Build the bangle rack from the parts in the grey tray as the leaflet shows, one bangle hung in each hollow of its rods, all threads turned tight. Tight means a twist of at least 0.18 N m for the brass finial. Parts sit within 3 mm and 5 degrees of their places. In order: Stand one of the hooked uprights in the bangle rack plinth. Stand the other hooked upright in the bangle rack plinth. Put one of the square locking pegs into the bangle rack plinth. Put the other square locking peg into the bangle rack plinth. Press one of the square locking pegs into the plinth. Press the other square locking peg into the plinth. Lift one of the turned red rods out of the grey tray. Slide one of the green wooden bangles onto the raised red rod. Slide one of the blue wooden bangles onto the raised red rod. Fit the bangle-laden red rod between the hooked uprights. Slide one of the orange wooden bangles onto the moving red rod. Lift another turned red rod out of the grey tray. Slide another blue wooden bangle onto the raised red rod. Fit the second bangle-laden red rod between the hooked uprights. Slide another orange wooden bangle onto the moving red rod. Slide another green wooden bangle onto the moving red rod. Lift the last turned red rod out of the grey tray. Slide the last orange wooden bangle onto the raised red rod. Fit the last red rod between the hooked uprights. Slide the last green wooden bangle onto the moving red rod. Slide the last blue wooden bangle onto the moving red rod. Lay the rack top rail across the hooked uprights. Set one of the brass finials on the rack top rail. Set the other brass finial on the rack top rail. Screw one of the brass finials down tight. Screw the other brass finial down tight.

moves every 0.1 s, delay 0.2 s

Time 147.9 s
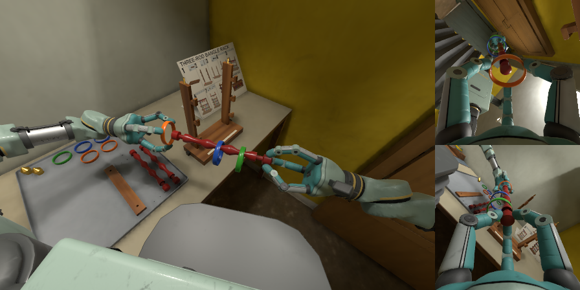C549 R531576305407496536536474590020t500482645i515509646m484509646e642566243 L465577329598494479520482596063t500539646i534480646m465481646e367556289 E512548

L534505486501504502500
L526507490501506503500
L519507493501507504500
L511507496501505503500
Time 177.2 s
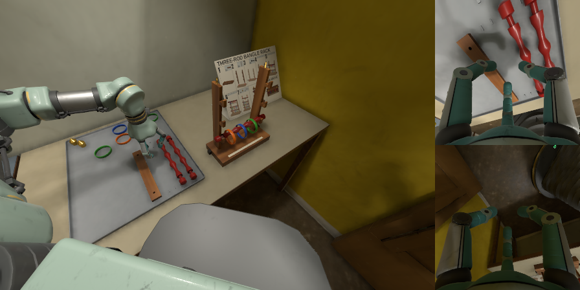C549 R628602256500600500408500539042t500471647i525514646m475514646e638555187 L438618350499600501582500557045t500531647i527485647m474485647e380547308 E512548

L515509495500500499500
hold
hold
hold
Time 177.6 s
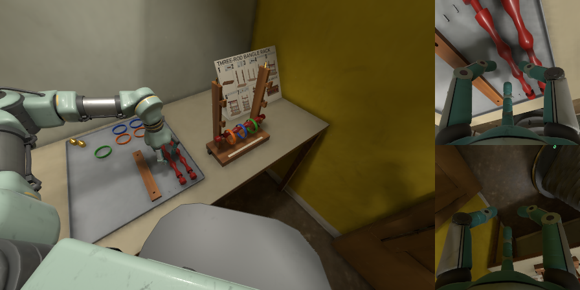C549 R628602256500600500408500539042t500471647i525514646m475514646e638555187 L448624348500600500582501557045t500531647i527485647m474485647e387550315 E512548

hold
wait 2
L498498500
hold
hold
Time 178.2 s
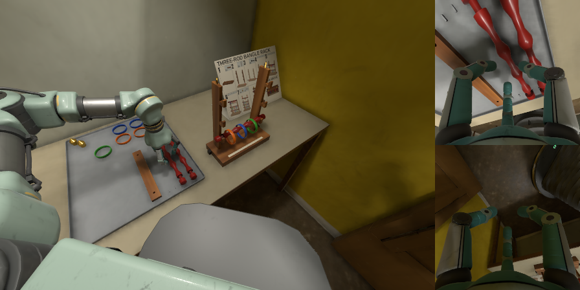C549 R628602256500600500408500539042t500471647i525514646m475514646e638555187 L448624348500600500582500557045t500531647i527485647m474485647e387550315 E512548

L499499500
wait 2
L500505498
L499511497
L499517497
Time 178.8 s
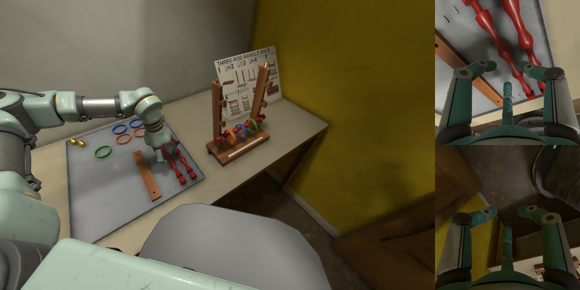C549 R628602256500600500408500539042t500471647i525514646m475514646e638555187 L448624348500600500582500557045t500531647i527485647m474485647e387550315 E512548

L499519498
L499518499
L499513499
L499507499
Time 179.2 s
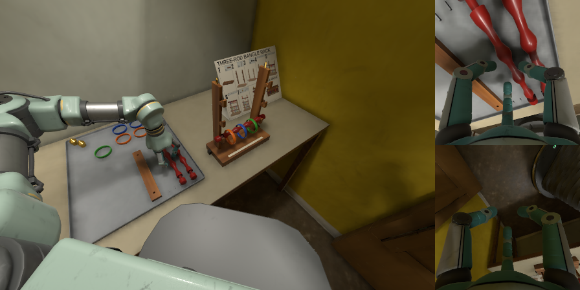C549 R628602256500600500408500539042t500471647i525514646m475514646e638555187 L448629347500600500583500556045t500531647i527485647m474485647e388553315 E512548

hold
hold
hold
Lt500495500i496502500m504502500
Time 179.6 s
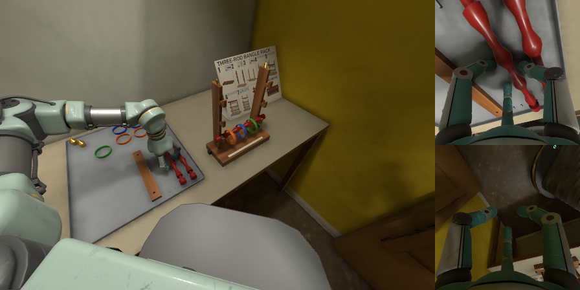C549 R628602256500600500408500539042t500471647i525514646m475514646e638555187 L447633347500600500582500557045t500531647i527485647m474485647e388555315 E512548

Li495502500m505503500
Lt500495500i495502500m505503500
Lt500495500i495502500m505503500
Lt500495500i496503500m505503500
Lt500495500i496503500m505503500
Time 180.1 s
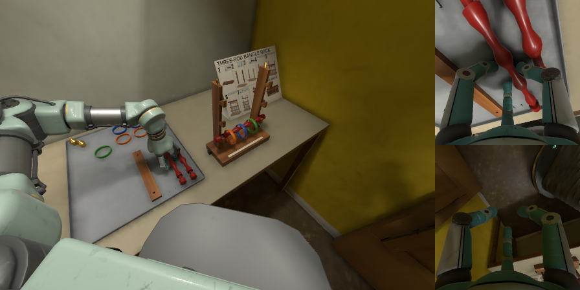C549 R628602256500600500408500539042t500471647i525514646m475514646e638555187 L447633347500600500582500557036t500526647i523487647m478488647e388555315 E512548

Lt500495500i496503500m505503500
Lt500500499i495503500m505503500
Li495503500m506503500
Li495503500m506503500
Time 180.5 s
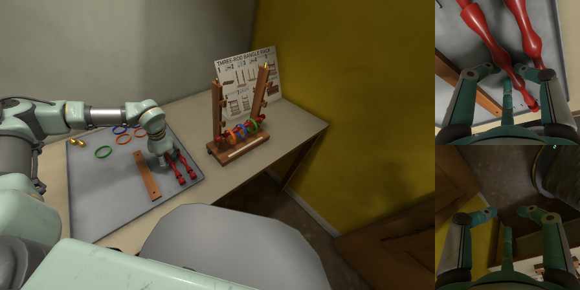C549 R628602256500600500408500539042t500471647i525514646m475514646e638555187 L447633347500600500582500557024t500521647i518490647m483491647e388555315 E512548

Li495503500m506504499
Li495503499m506504499
Lt500501500i495503499m505504499
Li495503500m505503500
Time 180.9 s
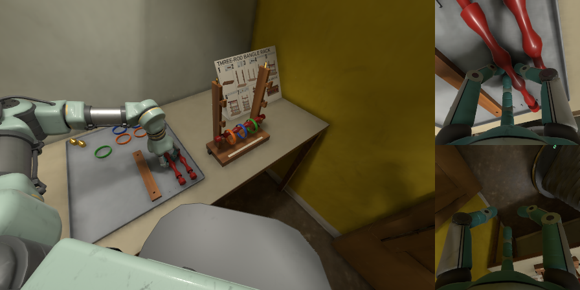C549 R628602256500600500408500539042t500471647i525514646m475514646e638555187 L447633347500600500582500557016t500522646i512493647m490494647e388555315 E512548

Li496502500
Li495502500
Lt500497499i496502497m504503497
Lt500494498i492504495m508505494
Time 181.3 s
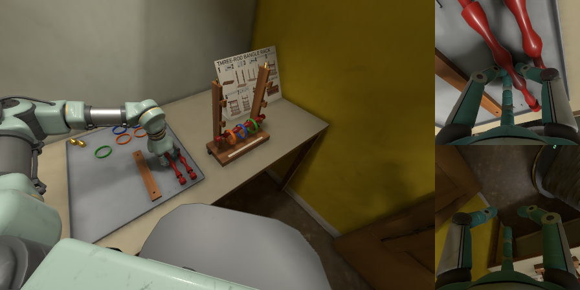C549 R628602256500600500408500539042t500471647i525514646m475514646e638555187 L447633347500600500582500557011t500524647i508496647m494496648e388555315 E512548

Lt500490496i489506492m512507491
hold
R498498500 L500498499m512506493
R492497503499502504500 L500493499t500492497
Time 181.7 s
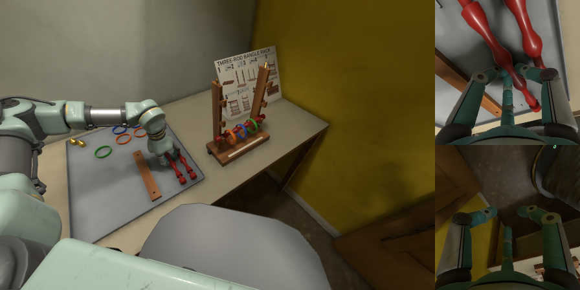C549 R628602256500600500408500539042t500471647i525514646m475514646e638555187 L447633347500600500582500557008t500523646i507497646m495498646e388555315 E512548

R484494508497505509500 L500487499
R470490516495511517500 L499476500
R458487524493515524500 L500466499e499481499
R448485529492519530500 L504458496500499500500e499477499
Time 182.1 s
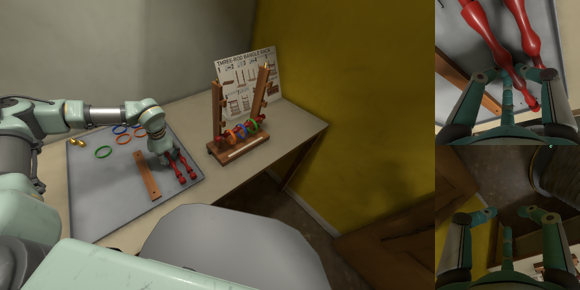C549 R626602258495600499409496541042t500471647i525514646m475514646e639555190 L448631347500600500582500557007t500522646i507497646m495498646e388554315 E512548

R443483531491520533500 L511456491500496500500e502477501
R440482532490521535500 L523456484500492500500
R439482532490521535500 L536458477500488500500
R439483532490522535500 L546459470500484500500
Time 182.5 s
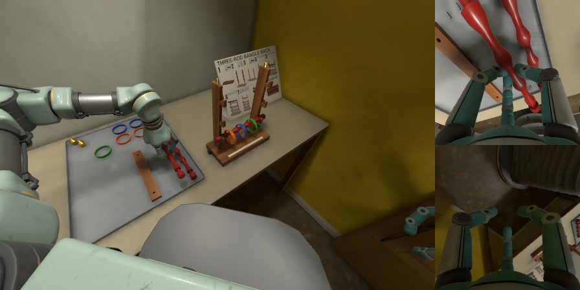C549 R608597267462592494425473560042t500471647i525514646m475514646e643553202 L449618346500600500582500558007t500522646i507497646m495497646e387547314 E512548

R439484532491522535500 L551460467500482500500
R438484532491522536500 L553460465500481500500
R438484531491522536500 L554460464499481500500
R437484531490522536500 L554460464499481500500
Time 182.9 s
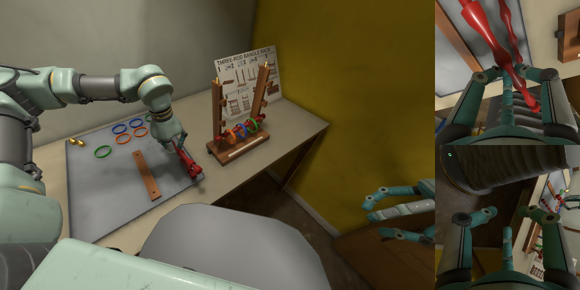C549 R585590279427568498458457580042t500471647i525514646m475514646e644551211 L464603337500600500570500571007t500522646i507497646m495497646e396540320 E512548

R438484530490522535500 L553461465499481500500
R442486528491521532500 L549464468500483499500
R447487525492519529500 L544467470500484499500
R457490520494516524500e498514530 L536473475500487499500
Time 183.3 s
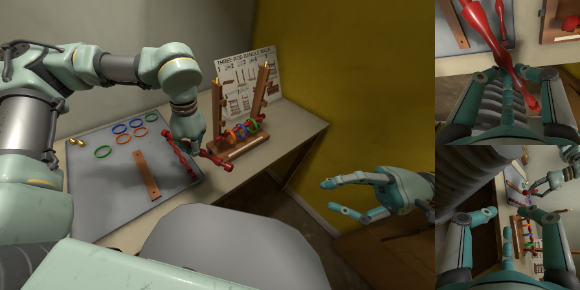C549 R562583291406531514500459591042t500471647i525514646m475514646e645553219 L483589324499600500552500586007t500522646i507497646m495497646e413532328 E512548

R467493515495512518500 L527479481499490500500
R479496509497508510500 L516487489499494500500
hold
hold
